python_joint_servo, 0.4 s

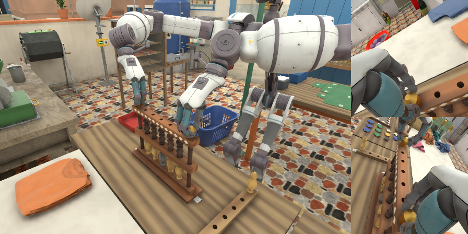R joints 132 53 -105 92 118 -54 -33, 787 -227 283, 1 0 -100, 46 89 0, 22, tips 21 36 153, 34 77 155, 9 79 155. L joints 131 36 -102 100 66 -69 71, 818 73 286, -1 -1 -100, -100 -1 1, 21, tips 24 -36 153, 35 -78 154, 9 -76 154. Torso joints 436. Base. Camera 1247 396 623, -65 -59 -49, -67 74 0
right.servo_j([2.303, 0.933, -1.838, 1.598, 2.054, -0.934, -0.580])
right.gripper.move(0.022)
right.move_thumb(0.021, 0.036, 0.153)
right.move_index(0.034, 0.077, 0.155)
right.move_middle(0.009, 0.079, 0.155)
left.servo_j([2.286, 0.634, -1.781, 1.751, 1.145, -1.211, 1.244])
left.gripper.move(0.021)
left.move_thumb(0.024, -0.036, 0.153)
left.move_index(0.035, -0.078, 0.154)
left.move_middle(0.009, -0.076, 0.154)
torso.move(0.436)
base.move(0.000, 0.000, 0.000)

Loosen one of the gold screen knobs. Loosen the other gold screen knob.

right.servo_j([2.192, 0.768, -1.712, 1.285, 2.311, -1.421, -1.380])
right.gripper.move(0.007)
right.move_thumb(0.020, 0.054, 0.147)
right.move_index(0.032, 0.064, 0.151)
right.move_middle(0.008, 0.064, 0.149)
left.servo_j([2.302, 0.456, -1.815, 1.628, 1.186, -1.643, 1.904])
left.gripper.move(0.006)
left.move_thumb(0.023, -0.063, 0.144)
left.move_index(0.032, -0.064, 0.150)
left.move_middle(0.009, -0.066, 0.150)
